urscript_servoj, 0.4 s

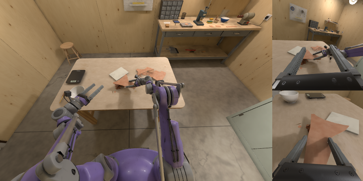R joints -4 55 131 57 66 100, 657 60 66, 30 80 -52, 93 -36 -1, 70. L joints 40 -6 134 90 71 107, 411 241 344, 85 -52 -7, -47 -82 34, 80. Torso joints 322. Camera 30 -2 813, 59 -2 -81, -3 -100 0
servoj([-0.0744, 0.9630, 2.2933, 1.0025, 1.1553, 1.7391]) # right
rq_move(32) # right
servoj([0.6920, -0.1046, 2.3331, 1.5783, 1.2363, 1.8707]) # left
rq_move(0) # left
set_torso([0.322])

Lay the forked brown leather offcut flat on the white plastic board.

servoj([-0.1857, 1.0779, 2.1547, 0.9032, 0.8693, 1.9658]) # right
rq_move(63) # right
servoj([0.6927, -0.1041, 2.3337, 1.5786, 1.2376, 1.8706]) # left
